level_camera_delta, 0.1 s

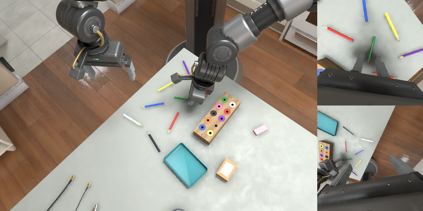R -203 549 365, 0 100 0, -99 0 15, 110. L 22 766 388, -25 97 6, 23 0 97, 32. Camera 793, -11 90 42, 99 13 0

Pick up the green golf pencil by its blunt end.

R500500500 L498511501500500500500
